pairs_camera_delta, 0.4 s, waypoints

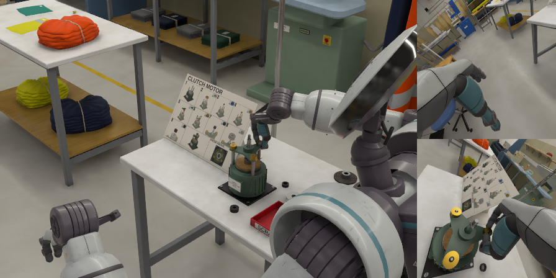R 192 21 1970, 0 87 49, -26 -48 84, 7, tips 26 38 133, 26 76 136, 9 55 79. L -346 318 1311, 0 87 49, 69 36 -63, 119, tips 21 13 152, 30 -130 154, 6 -130 154. Base. Camera 1924, 0 -87 -49

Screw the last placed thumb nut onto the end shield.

R: position x=-1 y=+2 z=-2 rotation rx=-0.1 ry=+17.4 rz=+9.3 grip=-7 thumb thumb_x=+1 thumb_y=+23 thumb_z=-12 index index_x=+6 index_y=-27 index_z=-17 middle middle_x=+0 middle_y=+0 middle_z=+0 | L: position x=+0 y=+0 z=+0 | base forward=+0 left=+0 turn_left=+0.0
